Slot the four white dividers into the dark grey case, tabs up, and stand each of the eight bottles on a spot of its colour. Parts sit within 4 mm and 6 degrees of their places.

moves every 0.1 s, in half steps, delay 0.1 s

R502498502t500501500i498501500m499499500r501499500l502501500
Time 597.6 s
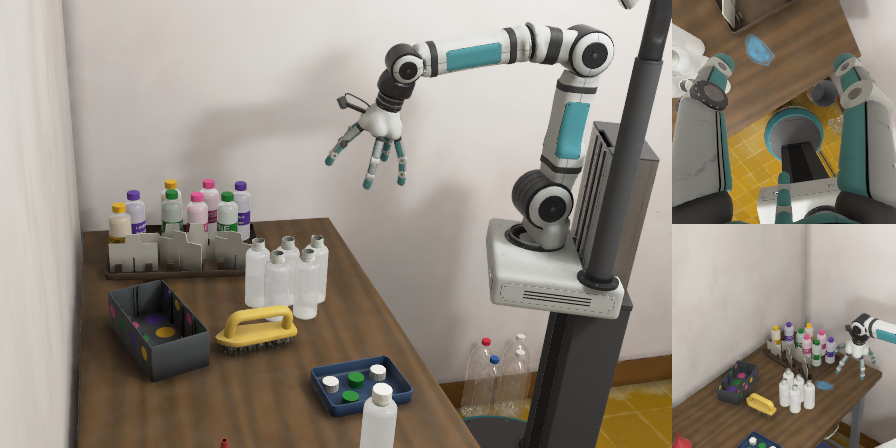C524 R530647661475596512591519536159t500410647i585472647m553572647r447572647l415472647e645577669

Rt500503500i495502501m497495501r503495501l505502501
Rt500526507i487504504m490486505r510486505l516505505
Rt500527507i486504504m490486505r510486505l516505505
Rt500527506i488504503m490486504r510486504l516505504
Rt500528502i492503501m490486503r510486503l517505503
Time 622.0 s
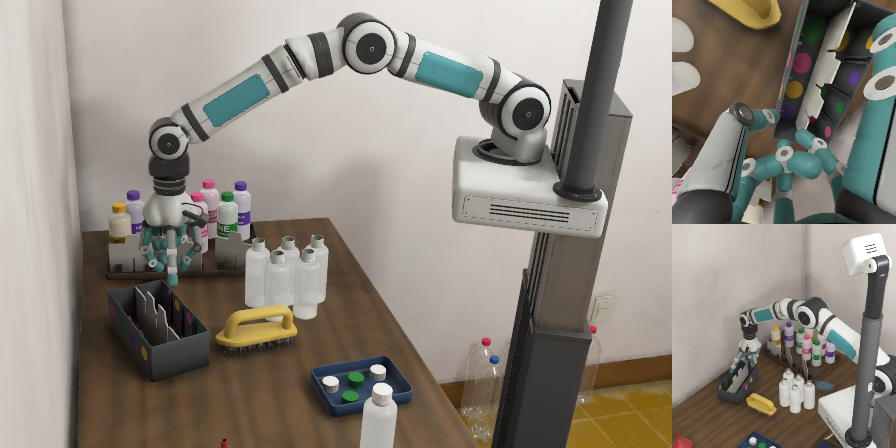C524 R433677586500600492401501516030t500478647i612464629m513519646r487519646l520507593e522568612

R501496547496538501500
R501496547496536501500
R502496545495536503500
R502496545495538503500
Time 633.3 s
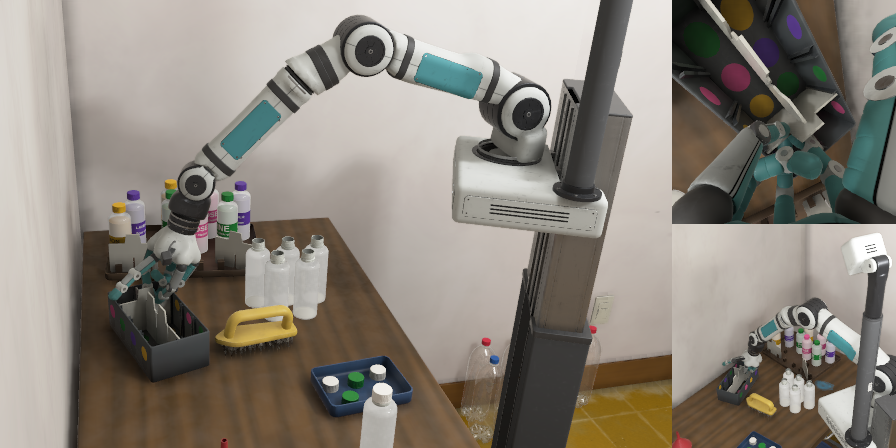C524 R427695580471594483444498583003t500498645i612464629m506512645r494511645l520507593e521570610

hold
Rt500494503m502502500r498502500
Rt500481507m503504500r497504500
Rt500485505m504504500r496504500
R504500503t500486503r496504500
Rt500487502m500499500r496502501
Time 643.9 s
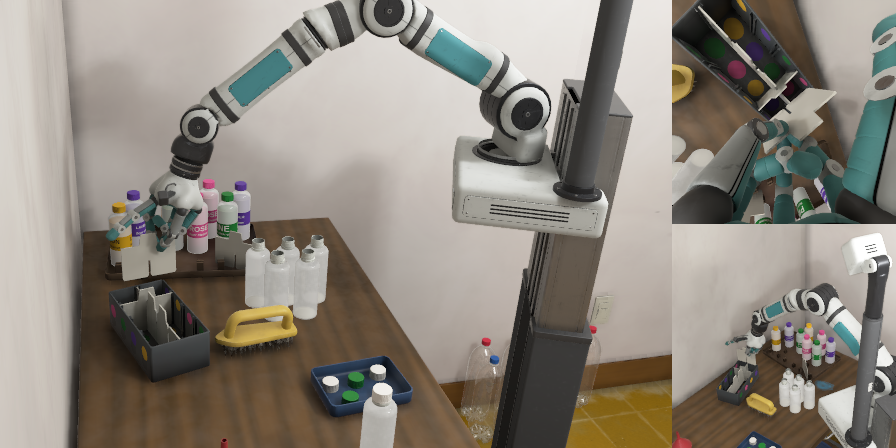C524 R430667581471594482450501587002t500496645i612464629m506509645r494509645l520507593e531551612

R526494443498490500500
R520506460498492500500
R513514478
R507512493
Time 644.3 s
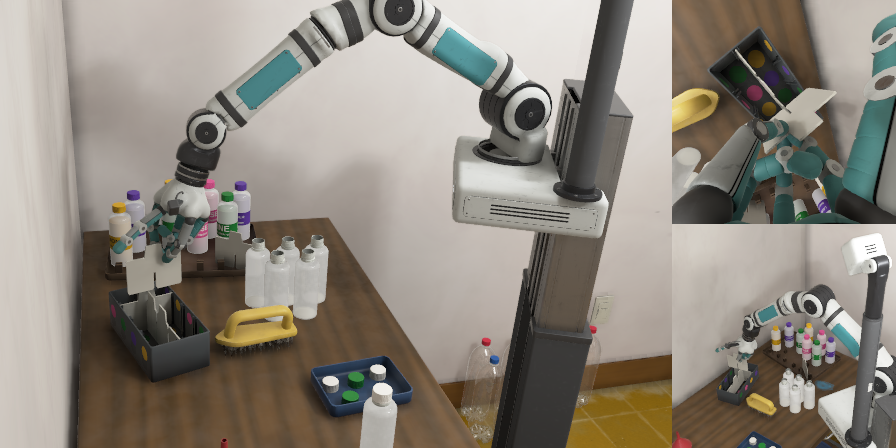C524 R434668569473594480445501583002t500496645i612464629m506509645r494509645l520507593e532551608

R504506501
hold
hold
hold
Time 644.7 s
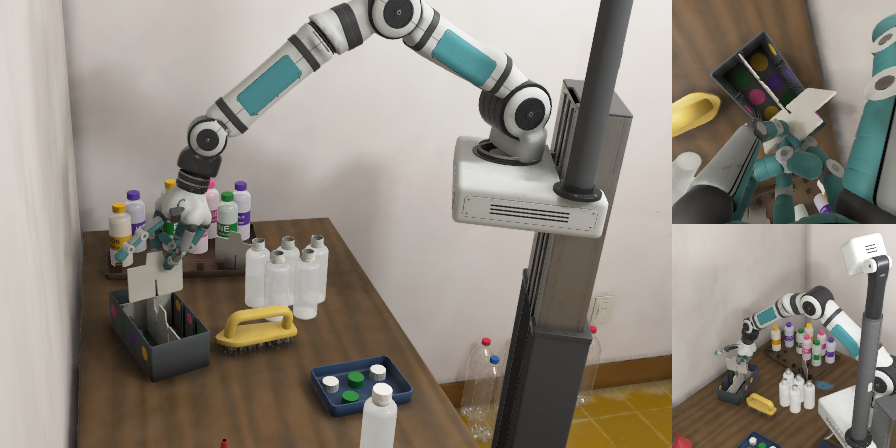C524 R435669569473594480445501583002t500496645i612464629m506509645r494509645l520507593e532552608

R504506501
R504516501
R504528501498500500500
R504536503
R504534503
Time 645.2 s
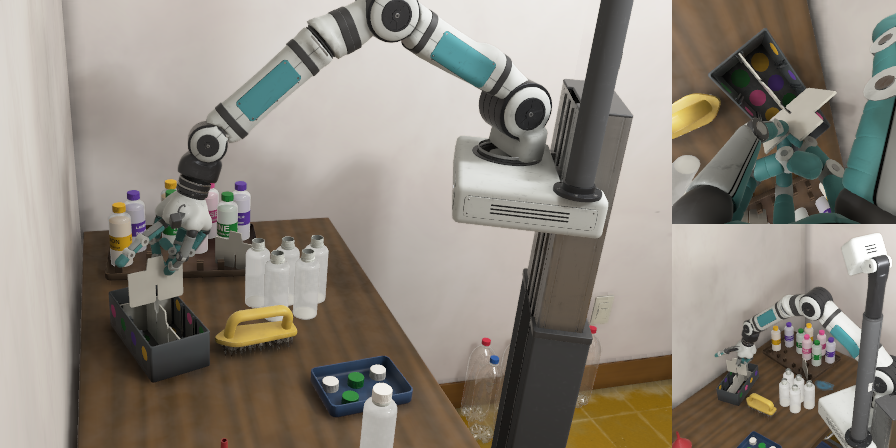C524 R435674569473594480445502583002t500496645i612464629m506509645r494509645l520507593e530555607

R504528503
R504528503
R502534502
R502540502
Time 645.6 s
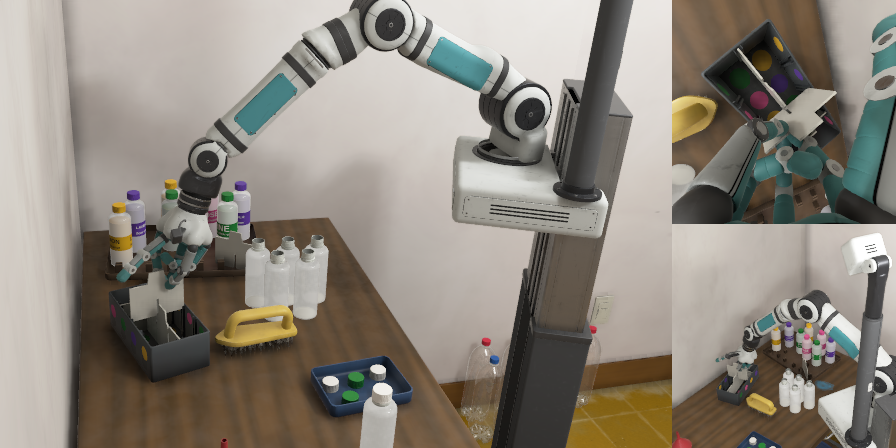C524 R435683569473594480445502583002t500496645i612464629m506509645r494509645l520507593e527559606

R502542500
R504544501
R504542503
R504532503
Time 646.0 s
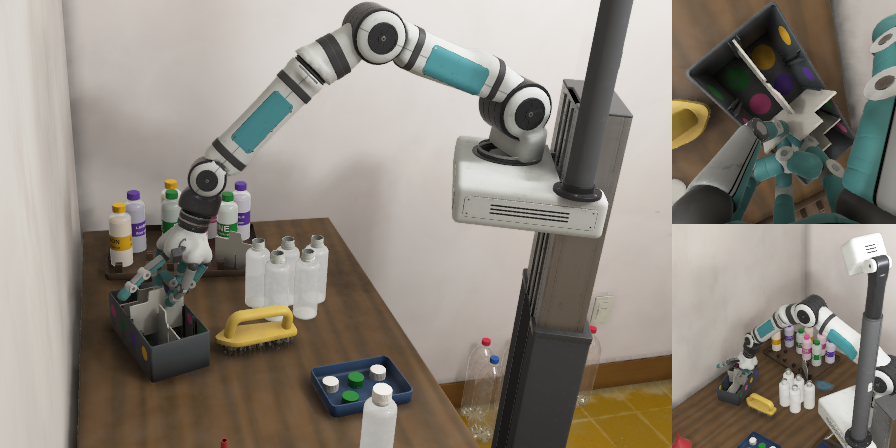C524 R435692569473594480445502583002t500496645i612464629m506509645r494509645l520507593e525565606

R504520503
R502506500
hold
R504500503
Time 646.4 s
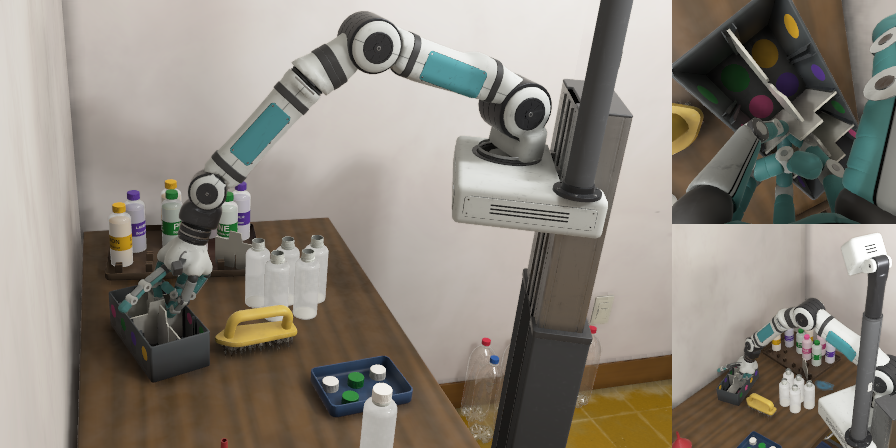C524 R435695569473594480445502583001t500496645i612464629m506509645r494509645l520507593e524567605

hold
Rt500494503m502502499r498503499
Rt500488502m504506500r496506500
Rt500487503
Rt500487502m503505500r494505500
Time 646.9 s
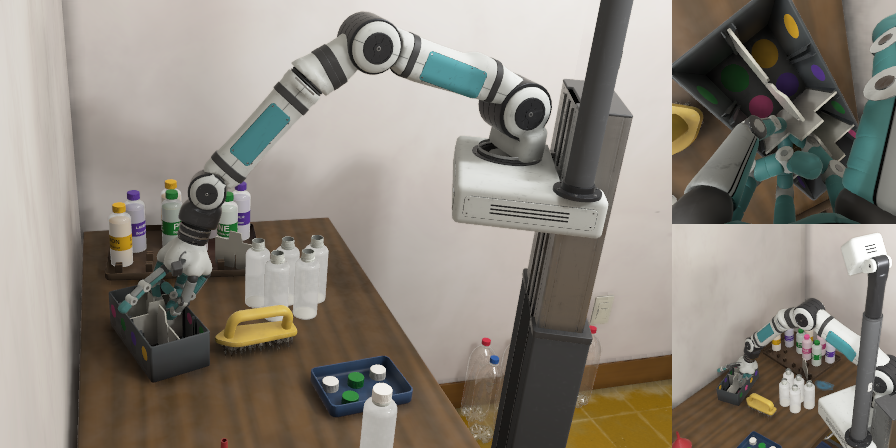C524 R435695569473594480444502583014t500484648i612464629m508512644r495512643l520507593e524568605

Rt500486502m503504501r491505502
Rt500491502m503503502r489504503
Rm504502503r486503505
Rm503498502r486500504
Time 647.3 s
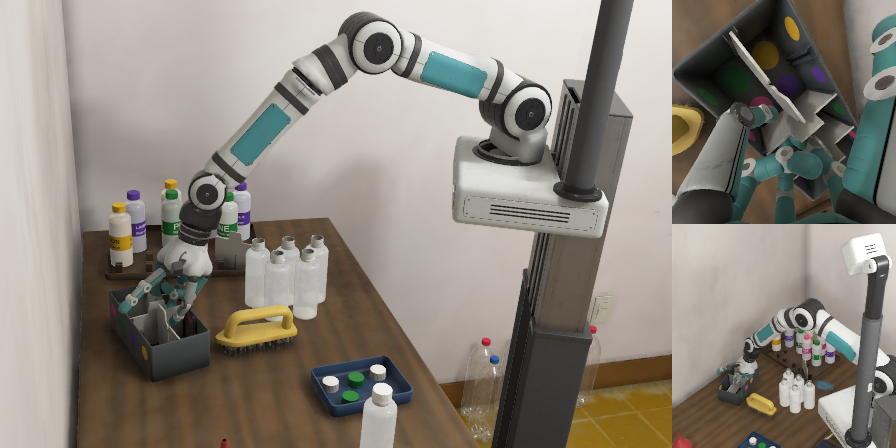C524 R435695568473594480444502583022t500474650i612464629m507514644r493513643l520507593e524567605

Rm504496502r488498503
Rm506495502r489496503
Rm508495502r490496503
Rm510496501r491498503
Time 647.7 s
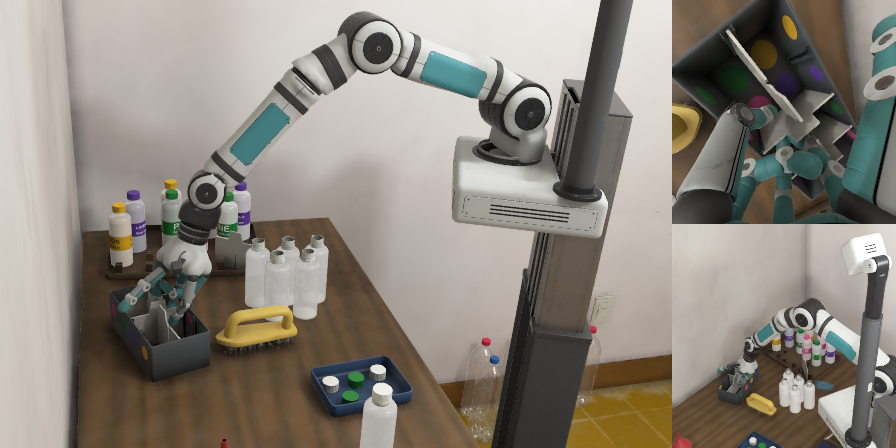C524 R434695569473594480444502583019t500473650i612464629m507510646r492510645l520507593e524567605

Rm511498500r491500502
R506500501m511501500r491503502
R504492503m510502500r492504501
R501480504m509503500r492503500
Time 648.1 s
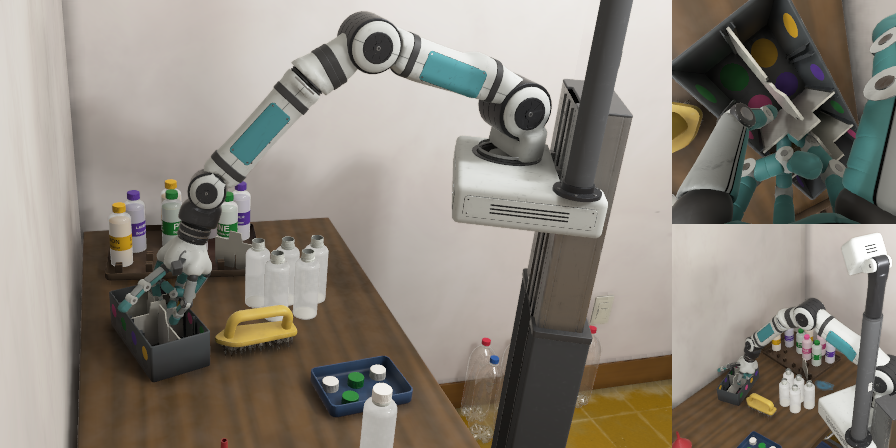C524 R435695569473594480444502583020t500473650i612464629m509510644r493511645l520507593e524567605

R501458504m509504501r492503500
R502442502m507506502r495504500
R501438504t500501500m500505503r502502500
R505444511500502500500t500504498m493499501r505499501
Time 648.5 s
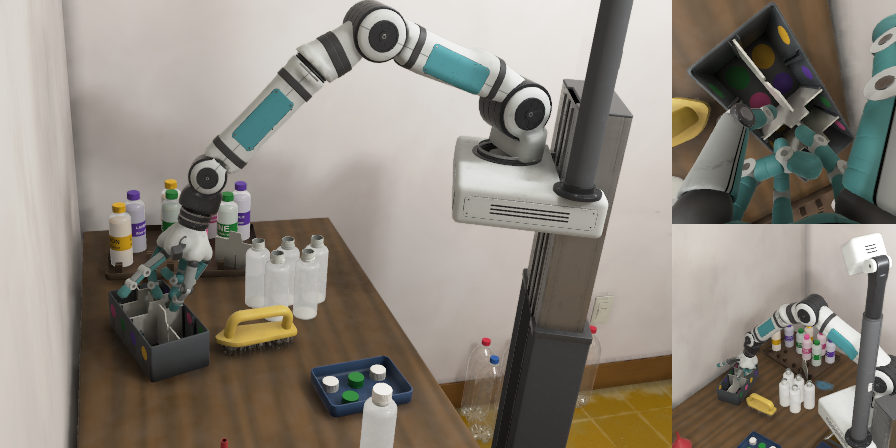C524 R435685570473594479445502583030t500474650i612464629m516515645r486514644l520507593e527560607

R512456530502510498500t500505497r506496500
R521468550503518496500m495496500r504496500
R528480571503526494500m497498500r502498501
R534488586503532494500t500501499
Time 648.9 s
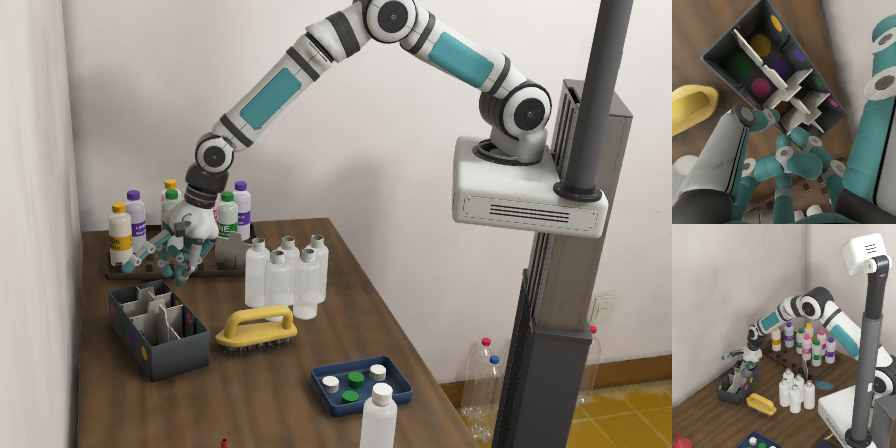C524 R439678579473595484456502590018t500479647i612464629m509512646r491511645l520507593e531552611

R537494594503534492500
R539496597503536492500
R538496598503536492500
R539496597503536492500
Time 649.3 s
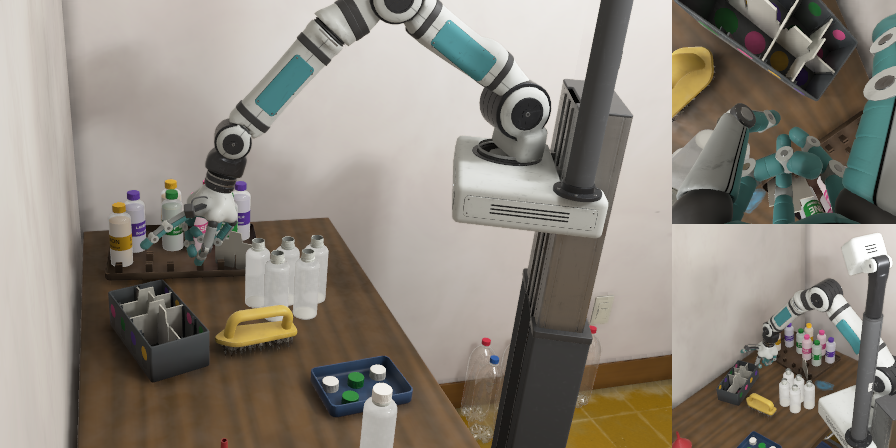C524 R448677603475597494484502599017t500479647i612464629m508512646r491511646l520507593e534545618

R537496596503536492500
R537494596503536492500
R539494597501534492500
R539496597501534492500
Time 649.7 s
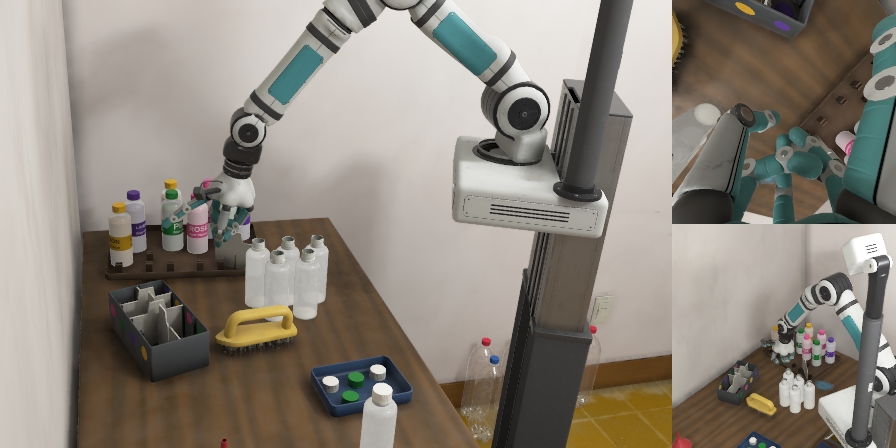C524 R455677621479598500508502600017t500479647i612464629m508512646r491511646l520507593e537540626

R537498596501536492500
R535500592499534492500
R529508577499528494500
R524514558501520494500
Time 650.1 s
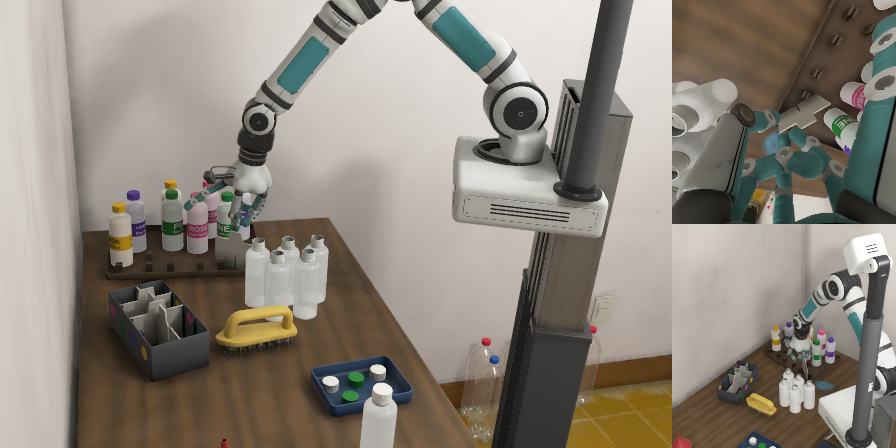C524 R462677640485599504532501595017t500479647i612464629m508512646r491511646l520507593e539538634

R515518535501512496500
R508518517500506498500
R505510507
hold
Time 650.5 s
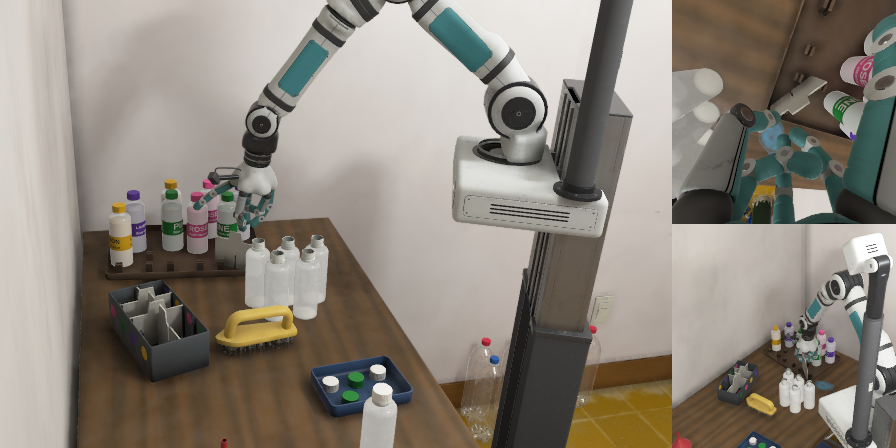C524 R465681645488599505538500593017t500479647i612464629m508512646r491511646l520507593e537540637

R502498500
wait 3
Rt500498500m505506501r496506500
hold
Rr496506500
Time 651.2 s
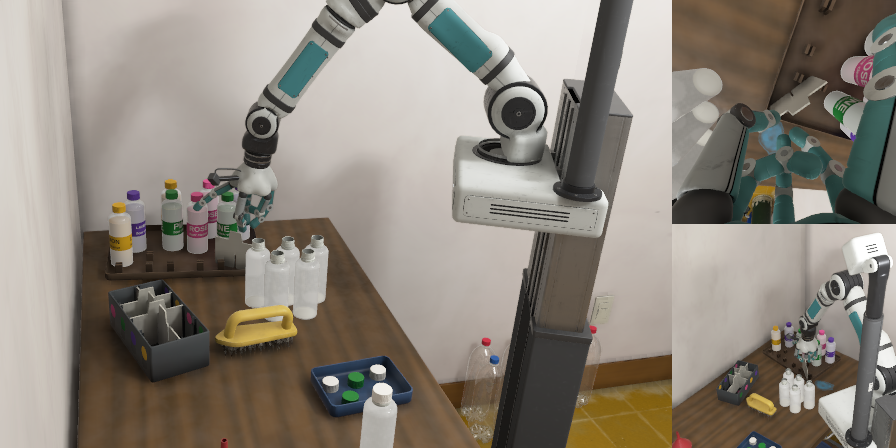C524 R464681645488599505538500593021t500478647i612464629m510514646r490513646l520507593e537540636

Rm502503500
hold
hold
hold
hold
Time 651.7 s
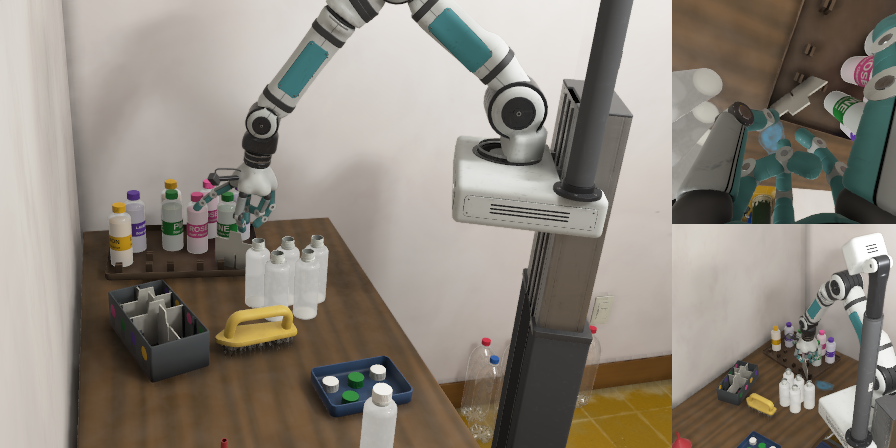C524 R464681645488599505538500593029t500477647i612464629m513518647r487518646l520507593e537540636

hold
R502506502
R500514502
R499530504
R500544502502500502500
R500546502
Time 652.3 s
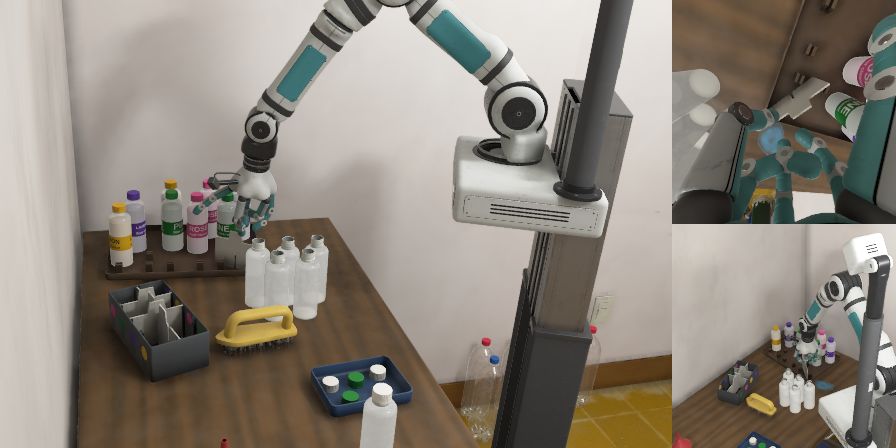C524 R464688645487599505538500593029t500477647i612464629m513518647r487518646l520507593e533544637

R502540500
R504528503
R502518502
hold
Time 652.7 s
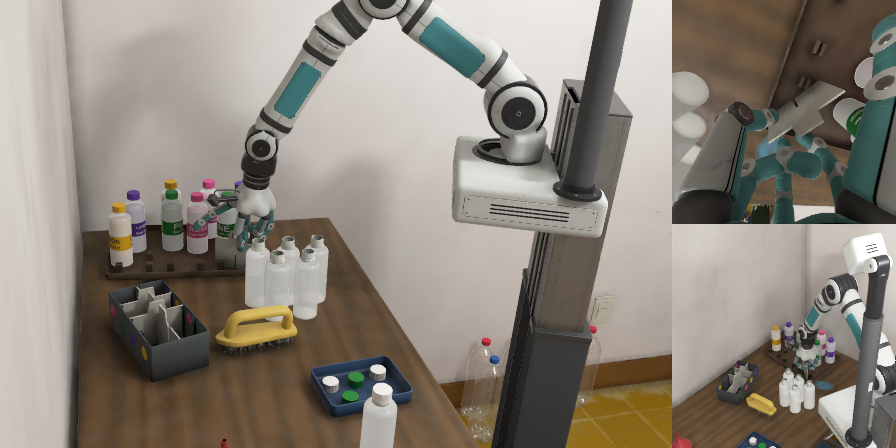C524 R464695645487599506538500593029t500477647i612464629m513518647r487518646l520507593e530549637

hold
hold
hold
Rt500512499m496494500r504494500
Rt500513499m493491497r506492497
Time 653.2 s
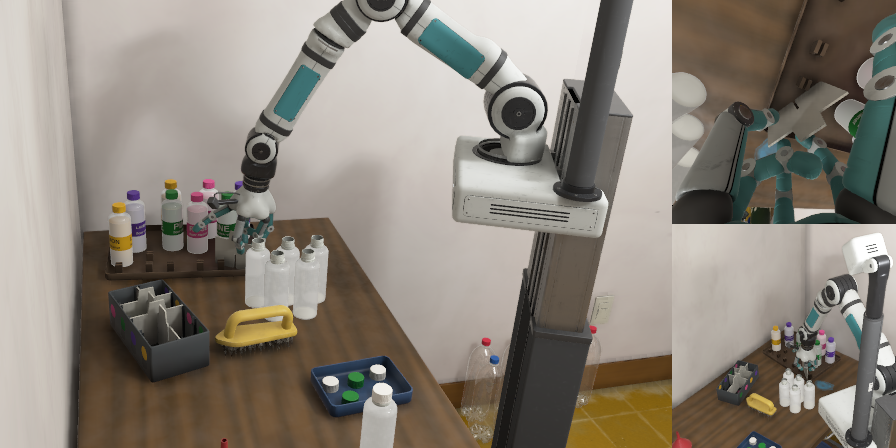C524 R464695645487599506538500593027t500479647i612464629m513517647r487517646l520507593e530549637

Rt500514497m493491496r507491496
Rt500517493m492489494r507490495
Rm493490494r507491495
Rt500514493m493491494r507491495
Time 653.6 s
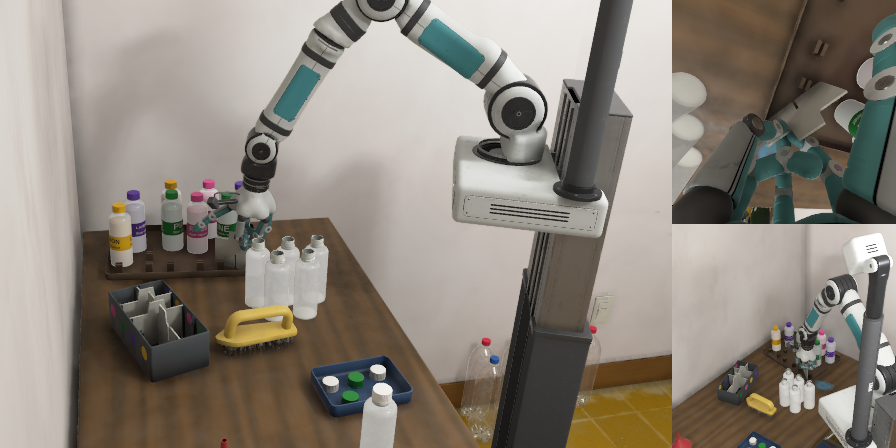C524 R464695645487599506538500593003t500494644i612464629m506509644r493509644l520507593e530549637

Rt500518490m492490493r507491494
Rt500521485
Rt500524479
Rt500524481m493489492
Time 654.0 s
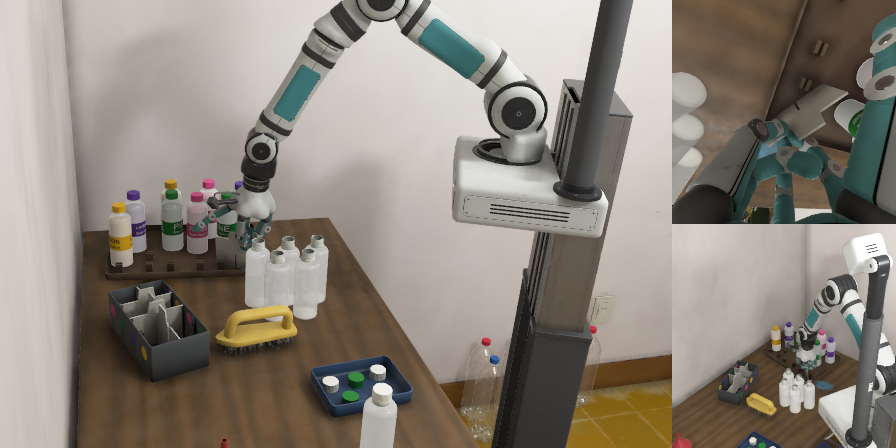C524 R464695645487599506538500593002t500497645i612464629m506510644r494510644l520507593e530549637

Rt500522484r506490493
Rt500522484r506489493
hold
R504492503
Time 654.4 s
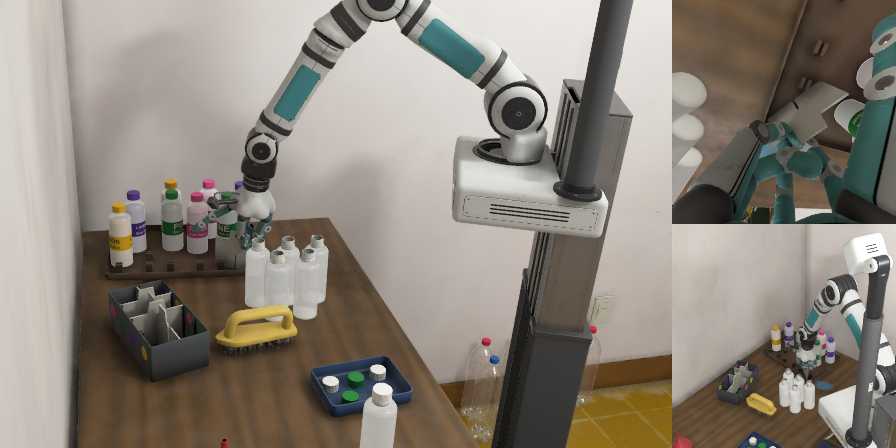C524 R464695645487599506538500593003t500498645i612464629m506511645r494511645l520507593e530549637

R504482503
R502468500
R502460500
R502466502
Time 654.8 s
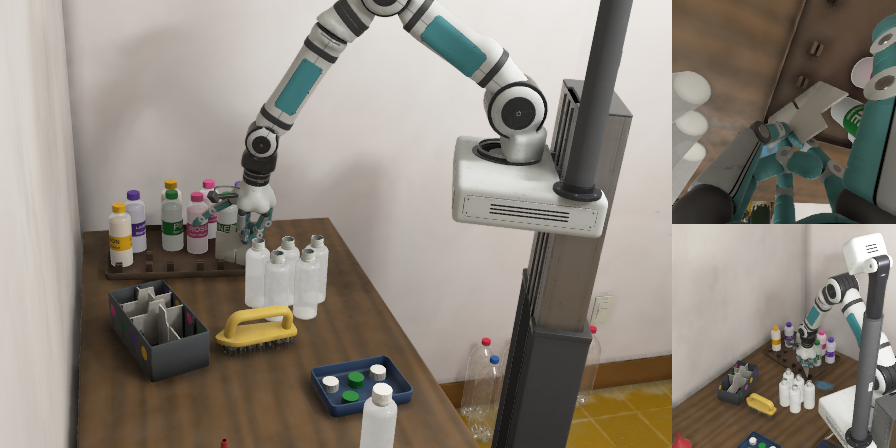C524 R464689645487599506538500593003t500498645i612464629m506511645r494511645l520507593e533545637

R504476503
hold
hold
hold
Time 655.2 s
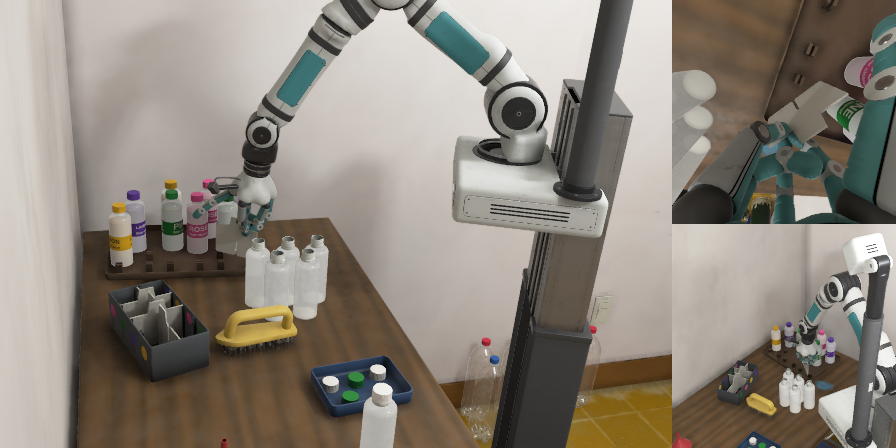C524 R464686645487599506538500593003t500498645i612464629m506511645r494511645l520507593e534543637

hold
R502490502
R502480502
R502466502
R502452500
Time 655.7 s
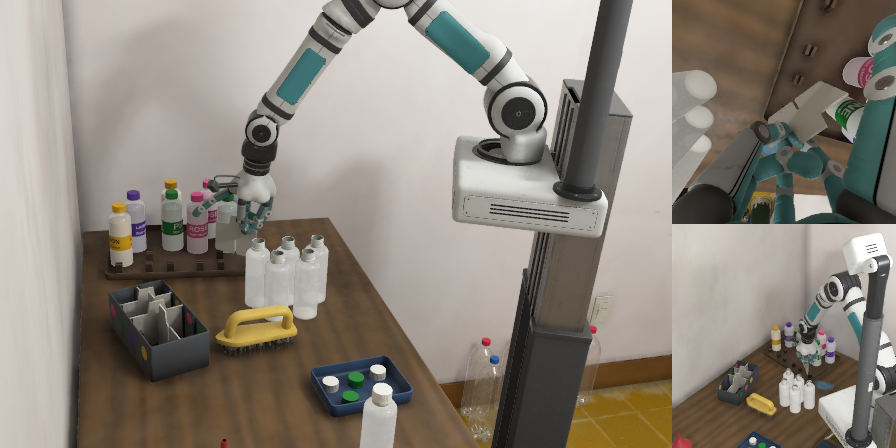C524 R464683645487599506538500593003t500498645i612464629m506511645r494511645l520507593e536541636

R502434498
R501422492500498500500
R499418482500494500500
R494420469500490500500
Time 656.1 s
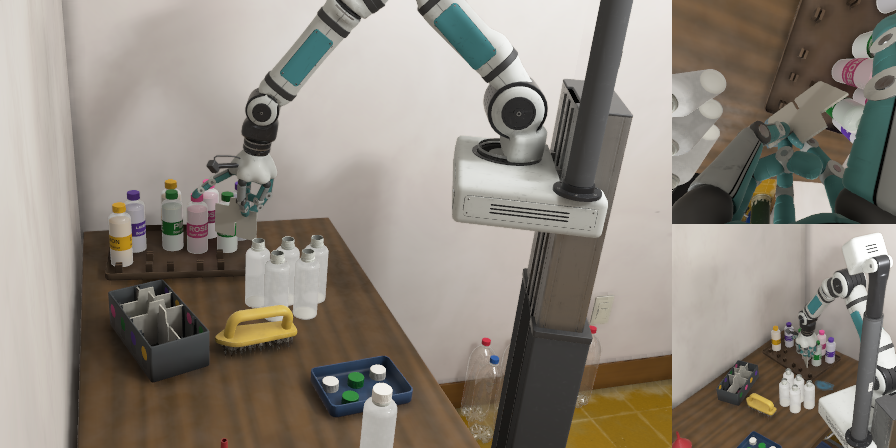C524 R464669644486599506536500593003t500498645i612464629m506511645r494511645l520507593e544533635

R490430454500486498500
R488442442500480498500
R486458429500476500500
R484470417500472500500
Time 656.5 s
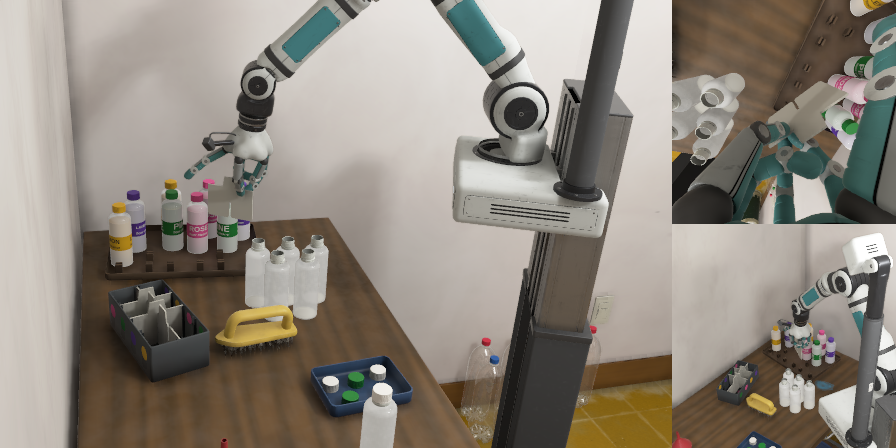C524 R460655630486599504522499598003t500498645i612464629m506511645r494511645l520507593e549529630

R483482409500470500500
R482492402500470500500
R482502402500468500500
R482508402500468500500
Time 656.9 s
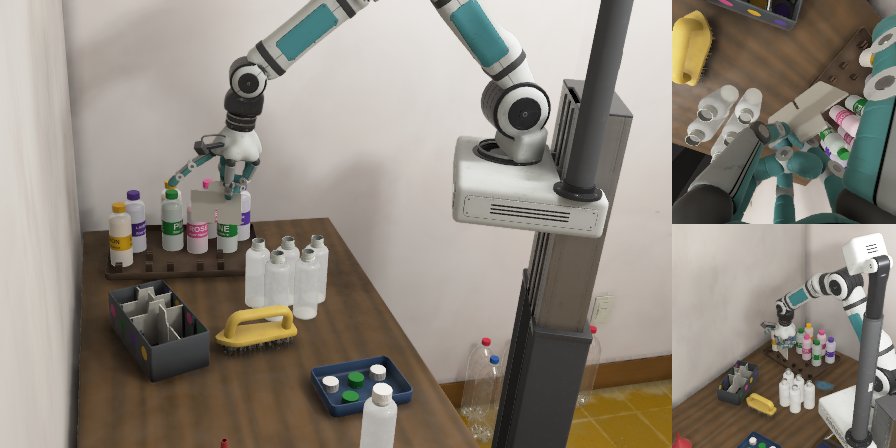C524 R455653609486599502499498600003t500498645i612464629m506511645r494511645l520507593e546532622

R482510402500468502500
R480510402500468502500
R482512402500468502500
R482514402500468500500
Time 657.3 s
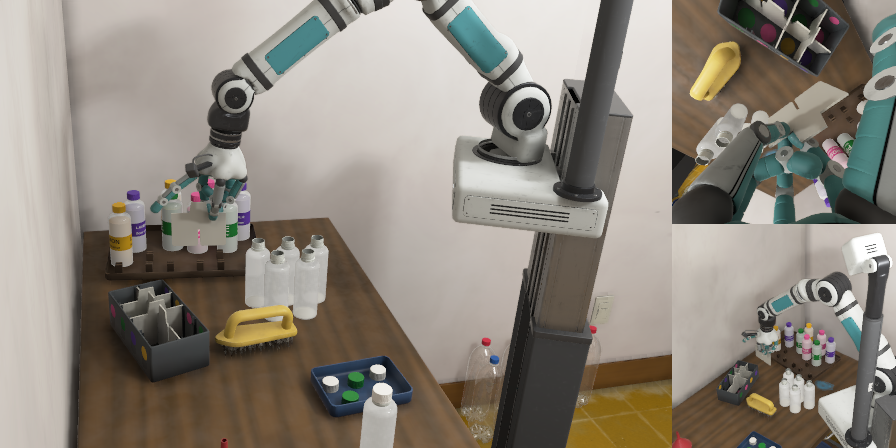C524 R451655590486599499478497597003t500498645i612464629m506511645r494511645l520507593e542538612

R482514402500468500500
R481516404500468502500
R484522415500472502500
R488528430498478502500
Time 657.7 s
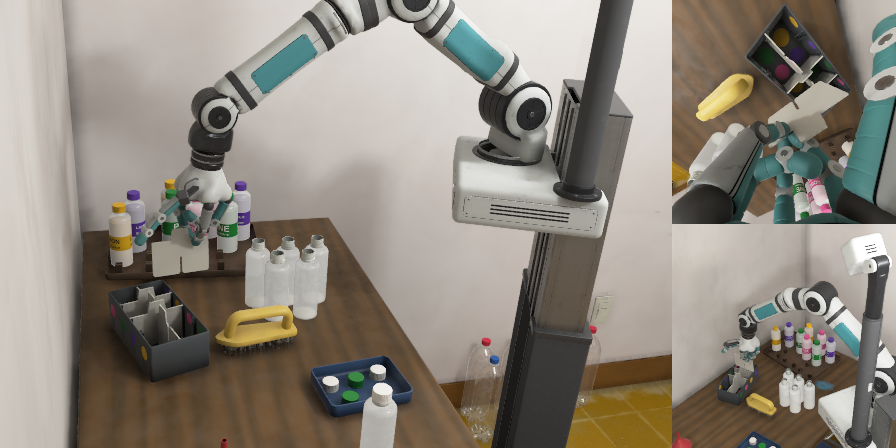C524 R446659568486599497455496589003t500498645i612464629m506511645r494511645l520507593e536547603

R491532450498484502500
R496534469500488502500
R500526486
R501516496
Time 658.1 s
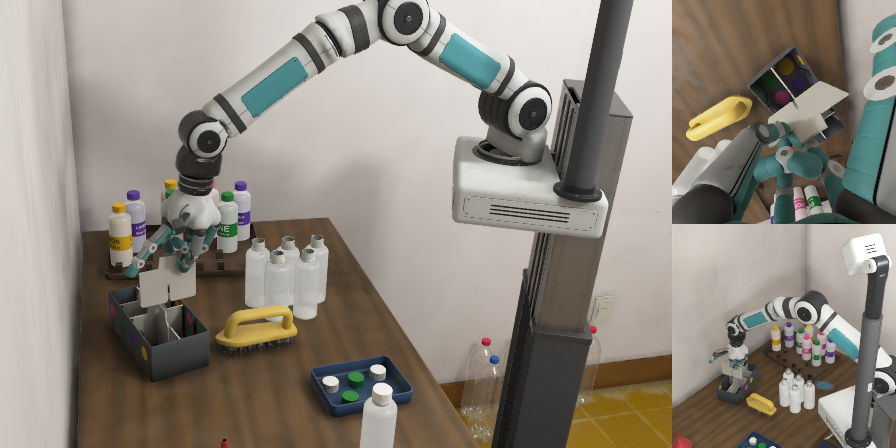C524 R444667558486599495445496584003t500498645i612464629m506511645r494511645l520507593e533554599

R502506500
hold
hold
R504506503500498500500
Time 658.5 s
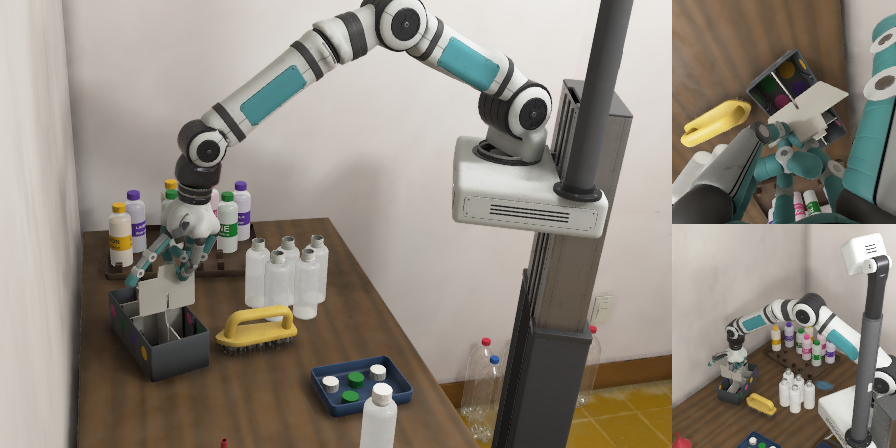C524 R444669557486599495445496584003t500498645i612464629m506511645r494511645l520507593e533555598

R504516503
R502528502
R502534502
R504534503
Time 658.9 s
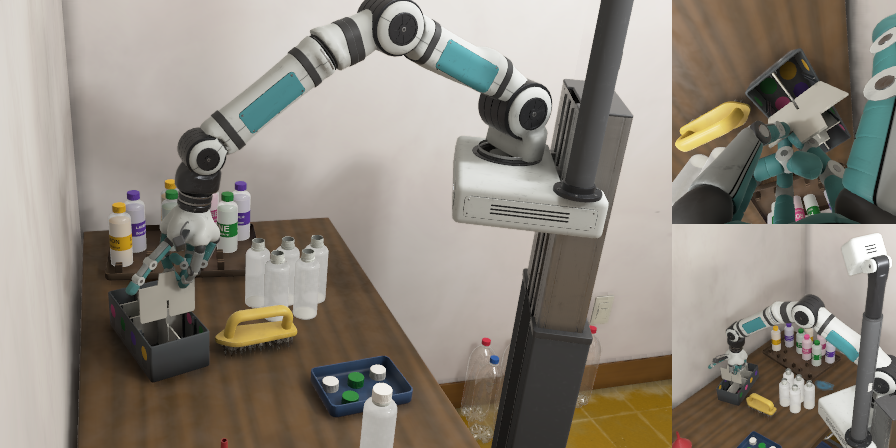C524 R444676558486599495445496583003t500498645i612464629m506511645r494511645l520507593e531558598

R502528502
R504530503
R504534503
R502540500
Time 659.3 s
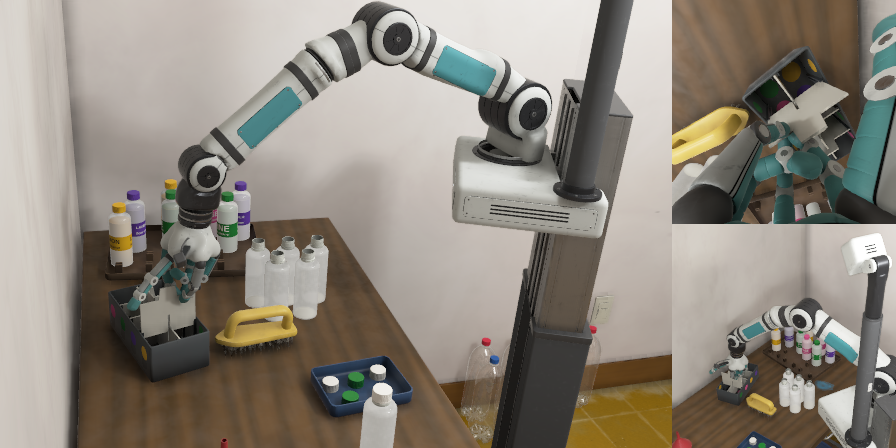C524 R444682558486599495445496583003t500498645i612464629m506511645r494511645l520507593e529563597

R502544500
R504544503
R504540503
R502530502
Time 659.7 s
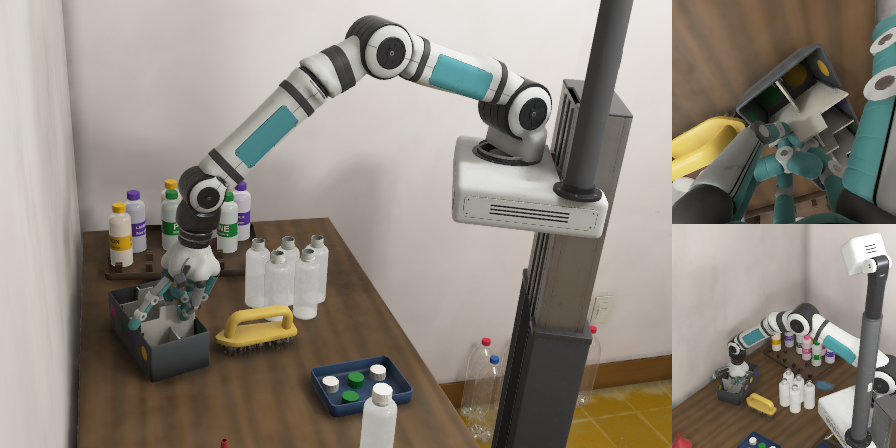C524 R444692558486599495445496583003t500498645i612464629m506511645r494511645l520507593e527569596

R502518500
R504508503
hold
hold
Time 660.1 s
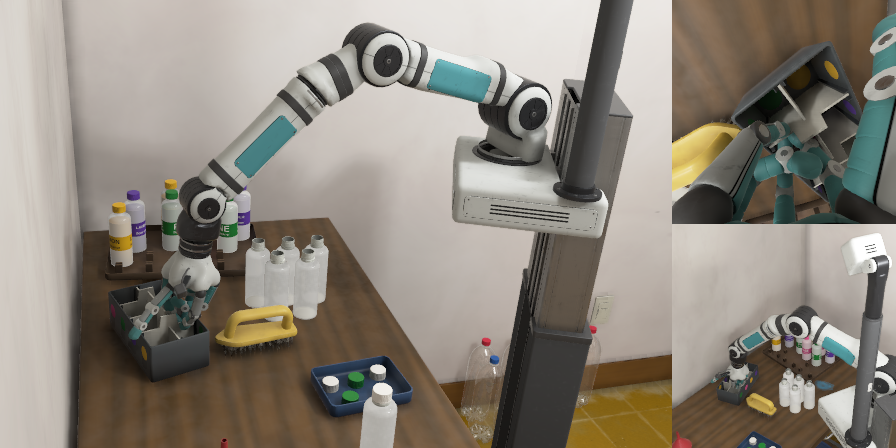C524 R444695558486599495445496583003t500498645i612464629m506511645r494511645l520507593e526571595

Rt500494503m502502500r498502500
Rt500482506m503504500r497504500
Rt500485504m504504500r496504500
Rt500486503m502503500r496504500
Rt500487503m500499500r496503501
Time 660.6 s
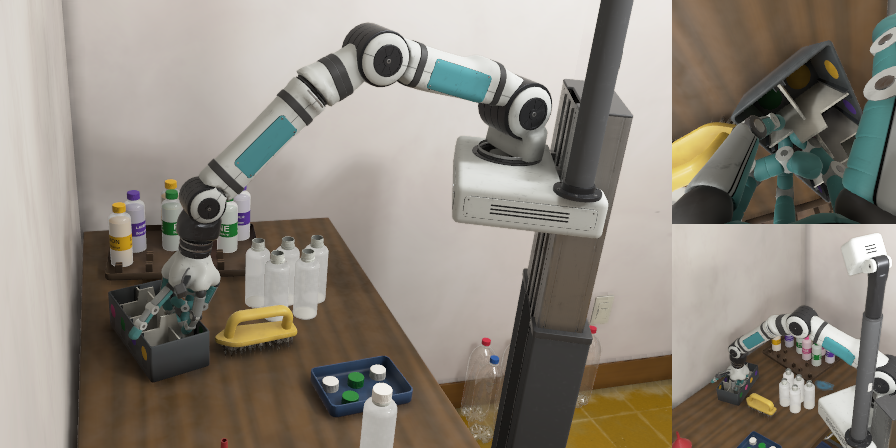C524 R444695557486599495445496583017t500484649i612464629m509514645r493514644l520507593e526571595

Rt500492503m498497501r496501503
Rt500495502m497494500r498497502
R502498502500500500500t500497501m498497500r499494500
Rr500493500
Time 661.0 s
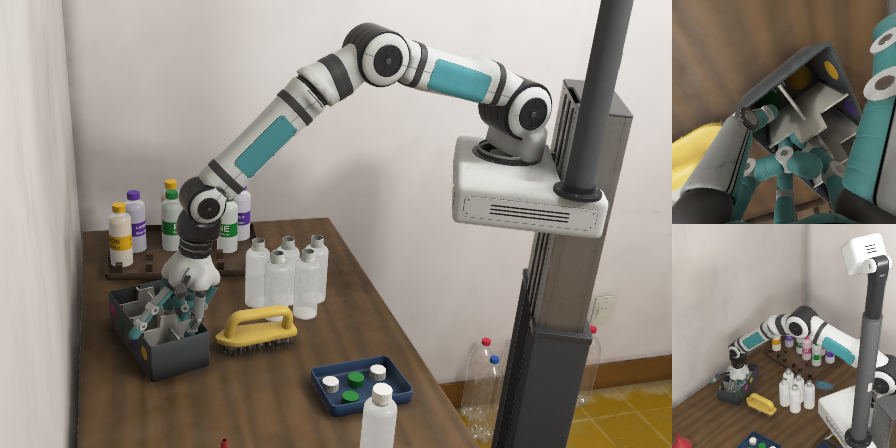C524 R444695558486599495444496583022t500474653i612464629m507512646r492514645l520507593e526571595

R504500501m499500499r500494500
Rm500500498r501496500
Rm500501498r501498499
R504496501m500501499r500500498
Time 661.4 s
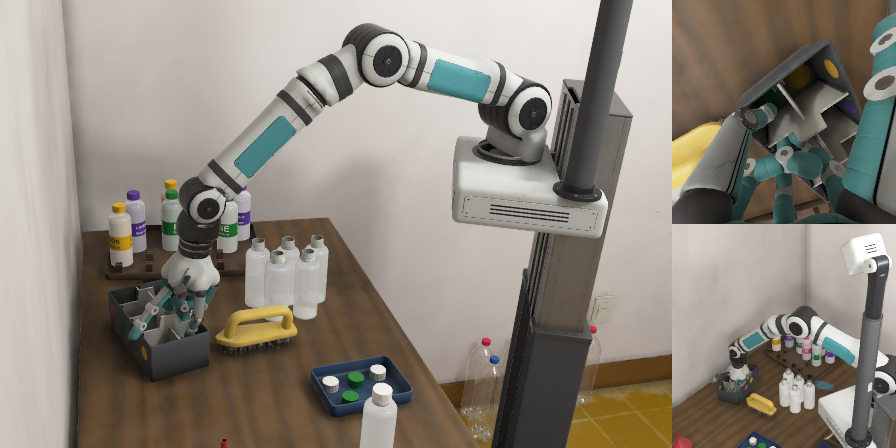C524 R444695558486599496444496583022t500472653i612464629m508513644r493511646l520507593e526571595

R502488502m500501500r498504499
R499478504m500500501r497506500
R499458504r497506500
R501442504t500505498m500499501r500501501
R501436506t500508496m500499501r501497501
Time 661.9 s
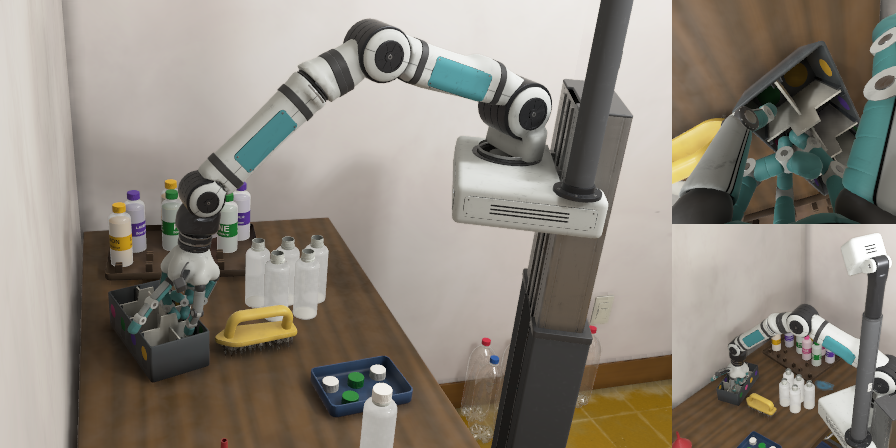C524 R443689558486599495444496583026t500472653i612464629m508513645r490516645l520507593e528566596

R500442514500500502500t500509495r502495501
R495454536499500506500t500507496m501499501r501496500
R487464561497500508500
R482474582496500512500
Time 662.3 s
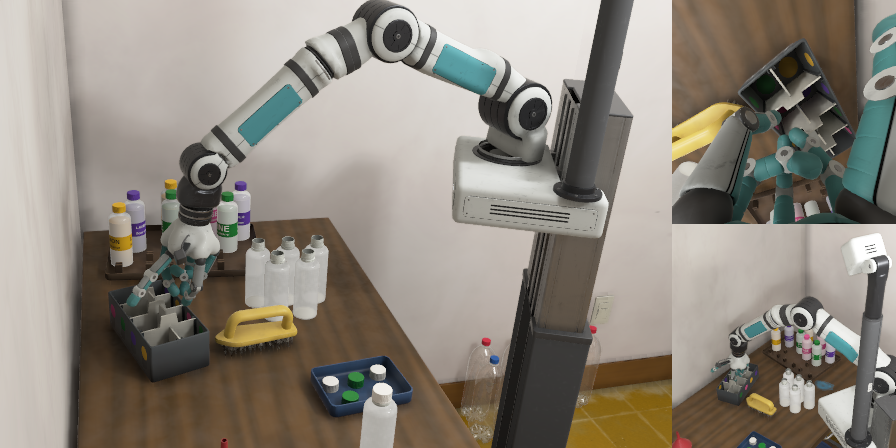C524 R442678563483598495445495583016t500482648i612464629m508512646r492512647l520507593e531557601

R480480596496502514500
R479482602496502516500
R477482604496500516500
R477484604496500516500
